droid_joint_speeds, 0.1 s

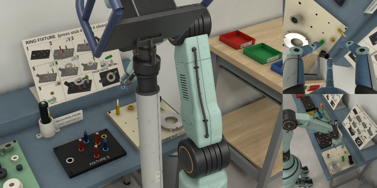R joints 9 10 111 3 37 -14, 474 -74 168, 25 -3 -97, 97 5 25, 62, tips 0 -39 147, 34 19 146, -34 19 147. Torso joints 276. Base. Camera -555 562 978, 69 -45 -57, -53 -85 2

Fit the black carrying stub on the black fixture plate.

[0.44, 0.59, -0.80, 0.16, 0.53, -2.38, 0.57, 0.000, 0.000, 0.000, 0.000, 0.000, 0.000, 0.000, 0.000, 0.000, 0.000, 0.000, 0.000, 0.00]
